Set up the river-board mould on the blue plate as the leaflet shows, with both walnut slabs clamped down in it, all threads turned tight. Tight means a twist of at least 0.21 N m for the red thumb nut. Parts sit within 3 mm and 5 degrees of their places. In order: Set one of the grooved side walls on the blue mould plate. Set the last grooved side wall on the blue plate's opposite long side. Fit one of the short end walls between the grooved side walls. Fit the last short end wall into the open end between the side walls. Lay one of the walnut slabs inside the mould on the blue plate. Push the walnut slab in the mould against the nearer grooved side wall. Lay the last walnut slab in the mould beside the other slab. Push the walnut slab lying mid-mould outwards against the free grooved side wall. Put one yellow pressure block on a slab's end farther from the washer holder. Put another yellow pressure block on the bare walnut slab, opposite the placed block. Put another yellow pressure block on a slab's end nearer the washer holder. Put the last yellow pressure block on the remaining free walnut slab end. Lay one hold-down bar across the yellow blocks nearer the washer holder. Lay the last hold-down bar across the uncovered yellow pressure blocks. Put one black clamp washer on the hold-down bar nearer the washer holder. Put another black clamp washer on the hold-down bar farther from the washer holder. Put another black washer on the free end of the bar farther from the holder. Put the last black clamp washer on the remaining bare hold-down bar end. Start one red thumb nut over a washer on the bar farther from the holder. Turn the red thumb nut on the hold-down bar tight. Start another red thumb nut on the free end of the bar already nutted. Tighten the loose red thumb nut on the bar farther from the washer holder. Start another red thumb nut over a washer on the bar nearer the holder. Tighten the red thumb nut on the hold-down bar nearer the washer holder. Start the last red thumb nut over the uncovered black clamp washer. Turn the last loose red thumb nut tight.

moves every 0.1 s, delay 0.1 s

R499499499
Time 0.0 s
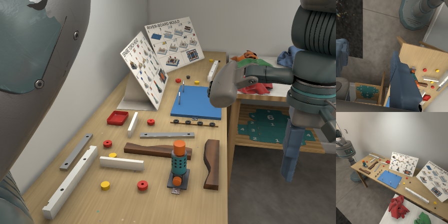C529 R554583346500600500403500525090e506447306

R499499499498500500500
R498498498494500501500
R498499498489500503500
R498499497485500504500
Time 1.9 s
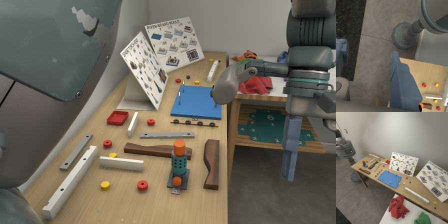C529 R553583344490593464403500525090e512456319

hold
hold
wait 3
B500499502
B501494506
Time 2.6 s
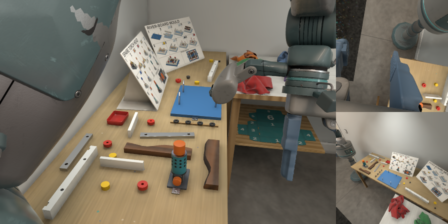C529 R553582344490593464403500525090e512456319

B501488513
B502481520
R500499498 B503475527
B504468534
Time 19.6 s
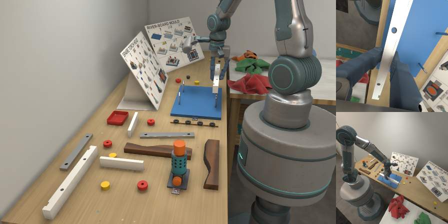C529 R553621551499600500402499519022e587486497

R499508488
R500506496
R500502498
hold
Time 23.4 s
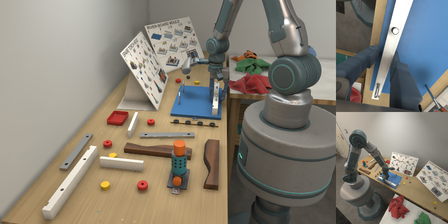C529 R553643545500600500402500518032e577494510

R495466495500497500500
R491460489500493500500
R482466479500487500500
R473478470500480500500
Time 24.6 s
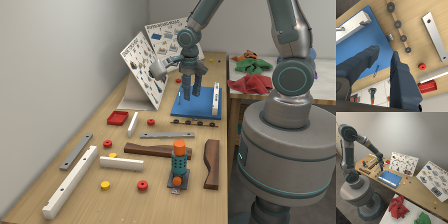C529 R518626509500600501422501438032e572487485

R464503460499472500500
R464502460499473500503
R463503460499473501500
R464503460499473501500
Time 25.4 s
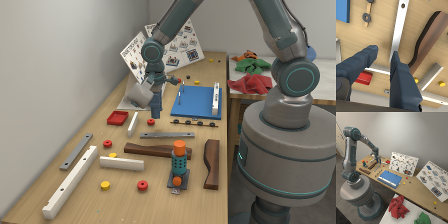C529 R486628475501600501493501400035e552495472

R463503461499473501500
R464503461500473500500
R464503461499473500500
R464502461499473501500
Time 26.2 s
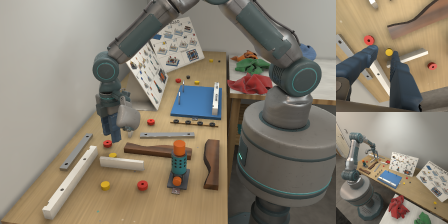C529 R454631440501600501569500428035e532512456

R465502462499474501500
R465502463499474501500
R467502465499475501500
R471502469500478500500
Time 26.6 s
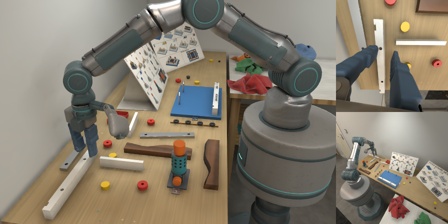C529 R438632424501600501592500461035e523526447

R481504479500485501500
R490506489499492501500
R497503497
hold
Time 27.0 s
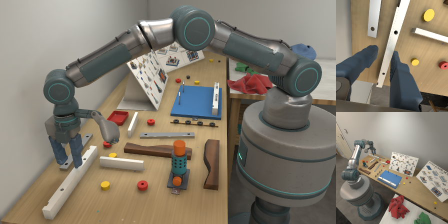C529 R431635415501600500598499480035e517538441

R501499501500500501500
hold
R501498500
hold
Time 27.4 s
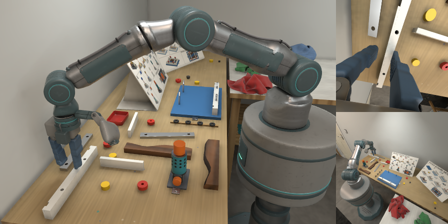C529 R431635415500600500598500480035e516539441

hold
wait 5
R502498503
R502498504
hold
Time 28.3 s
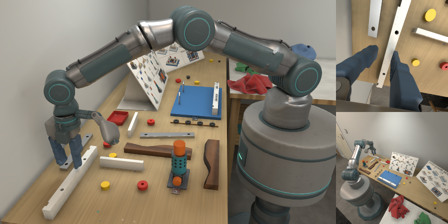C529 R431635416500600500598500480035e517539441

hold
R505504499
R508511499
R506514499
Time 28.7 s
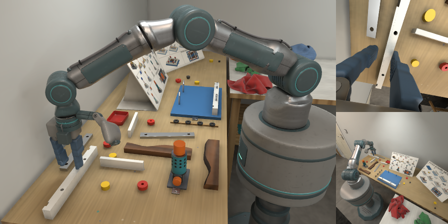C529 R432637415500600500598500480035e517538442

R503514500
R501514501
R501513501
R500509502
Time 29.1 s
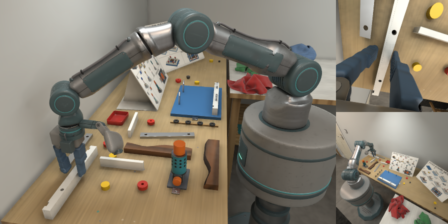C529 R432643415500600501598500480035e516540441

R499504501
R499500501
hold
hold
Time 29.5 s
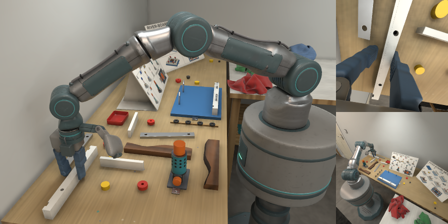C529 R432646415500600500598500480035e515543441

R501499501500500500465
hold
hold
hold
hold
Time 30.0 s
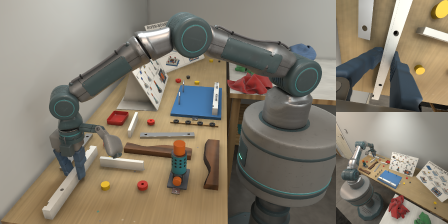C529 R432646415500600501598500480022e515543441

hold
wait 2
R502487502
R503476505500502500500
R507474513499509500500
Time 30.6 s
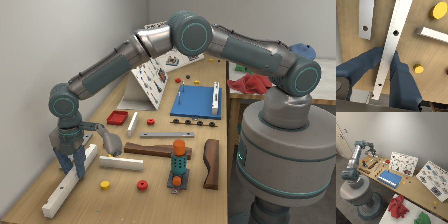C529 R432643416500600501598500480022e515542441

R513479523499516500500
R519480533500524500500
R523477540500530500500
R527477543500532500500
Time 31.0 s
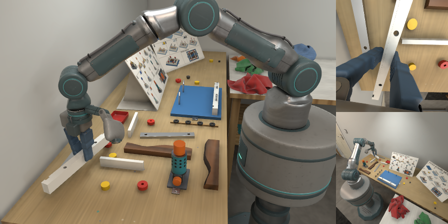C529 R438634427500600500588500452022e520530446

R530478543500533500500
R532481540500533500500
R533482539500534499500
R536483538501534499500
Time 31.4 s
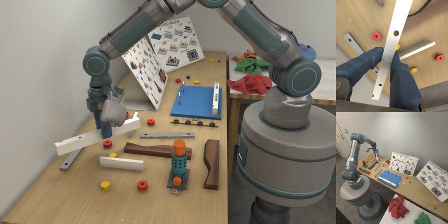C529 R451626445500600500553500415022e530514456

R538485536501534499500
R540487534500535500500
R542488532500535500500
R543490531501535500500
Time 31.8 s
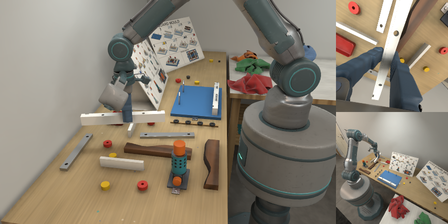C529 R467621460500600499502499400022e542502464

R543492532501534500500
R541493534500534499500
R540494536500534499500
R537496539501533500500
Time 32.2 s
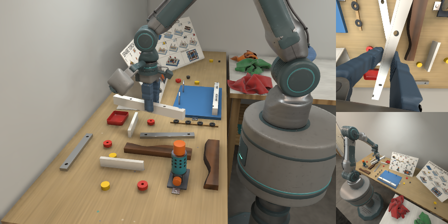C529 R485618475500600499451499413022e556493470

R535497541501532500500
R532499544501531499500
R528500547501530499500
R523502550501528500500
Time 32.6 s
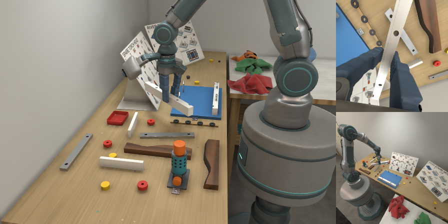C529 R500618493500600498415499447022e566488477

R521503552501526500500
R518503554501524499500
R515502555501523499500
R512501555501521500500
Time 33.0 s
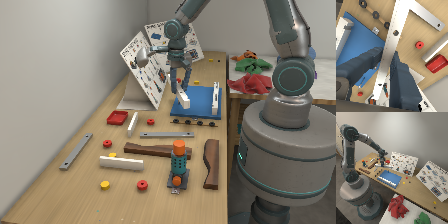C529 R509620516499600498401499484022e569488485

R510499556501518500500
R507497556501515499500
R505497554502513499500
R503497544502510500500
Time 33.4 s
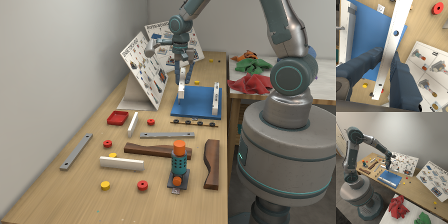C529 R513620540499600498401500511022e568491496

R501499531501505500500
R500505516501502500500
R499512505
R500509501
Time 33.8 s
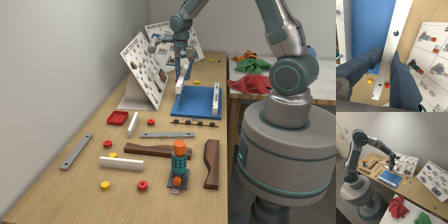C529 R513622552499600499402499519022e567495504

R501503499
hold
R500498499
hold
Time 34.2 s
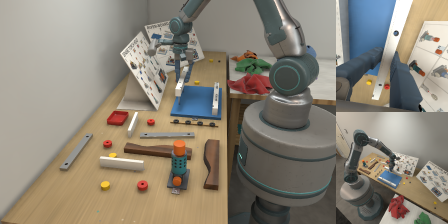C529 R513624552499600499402499519022e565496505

hold
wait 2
R501498498
R501498497
hold
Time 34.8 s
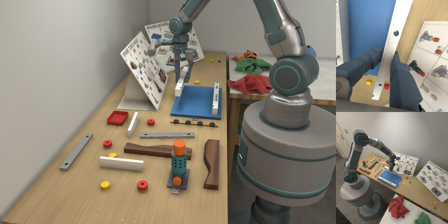C529 R513624551499600499402499518022e565496505

hold
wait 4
R500501498
R499505497
R500507497500500499500
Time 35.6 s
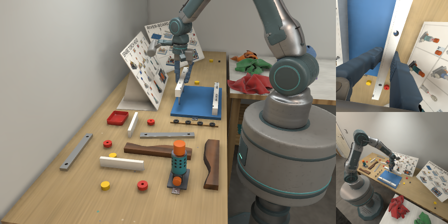C529 R512625551499600499402499518022e565496505

R501506498
R501503499
hold
hold
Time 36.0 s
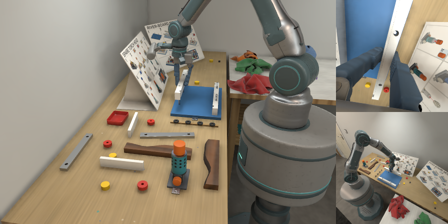C529 R512627551500600499402500518022e563497506

R501511499
R501524499
R501531499
R501528499
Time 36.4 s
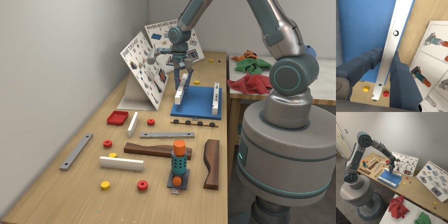C529 R512635551500600499402500518022e561500508

R501519499
R501508499
R501501499
hold
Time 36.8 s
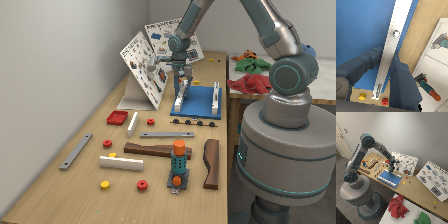C529 R512642551500600499402500519022e557504512

hold
R500500499500500500510
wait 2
R501499499
hold
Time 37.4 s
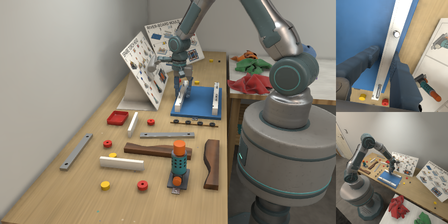C529 R512643551500600499402500519032e556504512

hold
hold
hold
R499489499
R498478499
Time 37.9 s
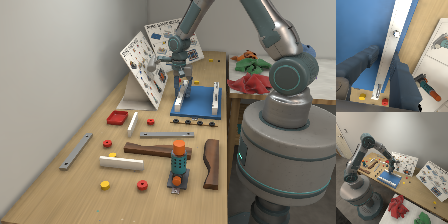C529 R512643551500600499402500519032e557504512

R498463497500499501500
R497452492500497500500
R493451481500493500500
R489459468500489500500
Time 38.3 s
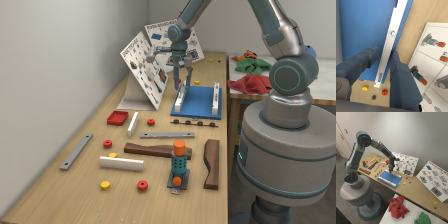C529 R511628549500600499401500517032e563497505

R485475457500485500500
R482490450500482500500
R481500447500481500500
R481505446499481500497
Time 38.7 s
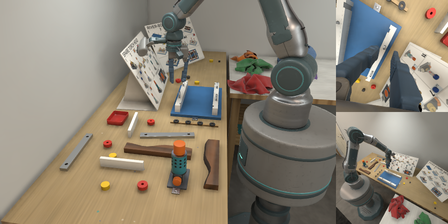C529 R505617532500600500400500495032e566491493

R481507447499481500500
R482508447499481500500
R481508446499480500500
R481508446499480500500
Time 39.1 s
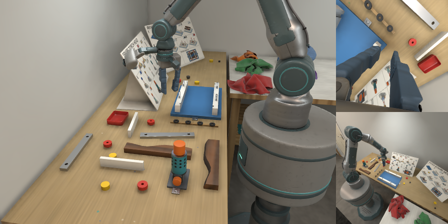C529 R496620510501600500406501467029e561491485

R481508446499481501500
R481508447499481501500
R481507447499481500500
R480508447499481500500
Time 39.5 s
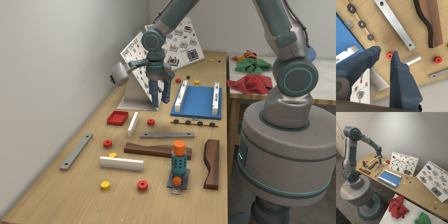C529 R488623487501600500420501440029e555493476

R480508447499481501500
R481508447499481501497
R481508447499481500500
R481508447499481500500
